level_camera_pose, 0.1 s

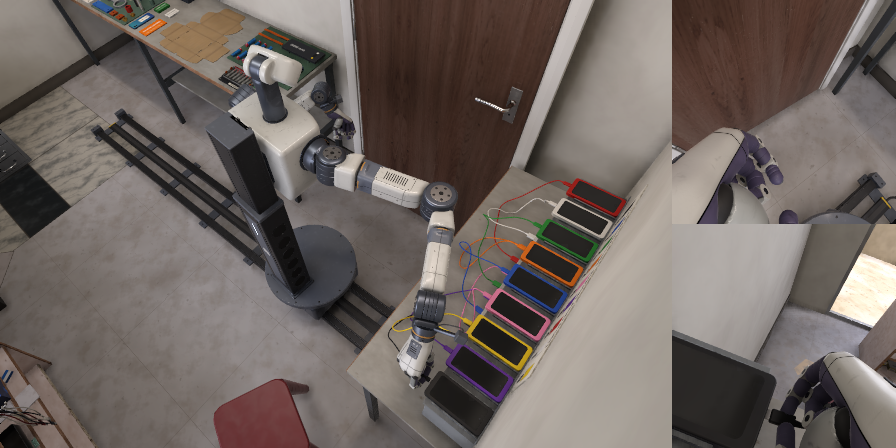R 115 1188 267, 25 94 -23, -69 0 -73, 0, tips 15 37 105, 19 57 107, 7 45 63, -10 43 56, -22 41 51. L -101 1322 1273, -6 74 -67, -77 -46 -45, 14, tips 17 -26 106, 17 -67 108, 7 -43 74, -10 -40 66, -21 -39 60. Base. Camera 2104, -9 84 54, 99 10 0
R529797317525594477431500427000t500500500i500500500m500500500r500500500l500500500 L475830568494574433423454455014t500500500i500500500m500500500r500500500l500500500 B500500500

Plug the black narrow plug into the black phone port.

R532797316525594477432500427000t507526480i507473478 L475830568494574433424454455015t500501501l501500499
